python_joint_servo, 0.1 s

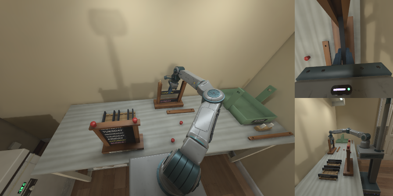R joints 50 77 79 67 119 -82 -75, 674 -165 179, 0 21 -98, 100 -3 0, 11. Torso joints 605. Base. Camera 4 138 800, 70 -10 -71, -14 -99 0
arm.servo_j([0.881, 1.339, 1.375, 1.166, 2.068, -1.434, -1.310])
arm.gripper.move(0.011)
torso.move(0.605)
base.move(0.000, 0.000, 0.000)

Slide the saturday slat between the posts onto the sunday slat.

arm.servo_j([0.884, 1.387, 1.341, 1.186, 2.036, -1.376, -1.309])
arm.gripper.move(0.000)
